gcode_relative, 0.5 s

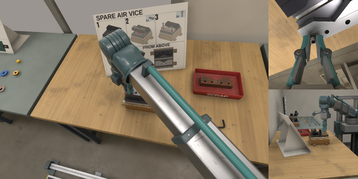R 643 -476 127, 0 0 -100, -90 44 0, 10. Base. Camera 480 -183 638, 23 -48 -84, -96 -24 -12

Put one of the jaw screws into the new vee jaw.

G91 G1 X0.1 Y-0.6 Z-0.2 A0.0 B0.0 C-59.3 S0.0
